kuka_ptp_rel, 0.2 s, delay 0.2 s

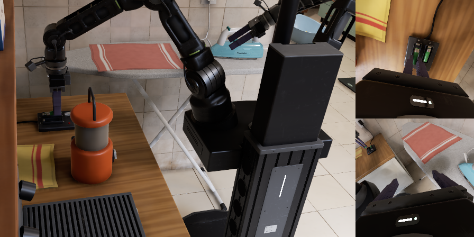R joints -17 -4 -18 127 36 48 88, 435 -70 194, 23 72 -66, 92 -37 -9, 110. L joints 23 16 -59 94 12 57 7, 189 666 64, 0 1 -100, 100 0 0, 13. Torso joints 529. Camera -1152 745 835, 80 -31 -51, -30 -95 10

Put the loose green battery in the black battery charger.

L: PTP_REL {A1 0.98, A2 0.86, A3 0.67, A4 0.12, A5 0.91, A6 -0.72, A7 -0.63}
L: GRIP(0.4)
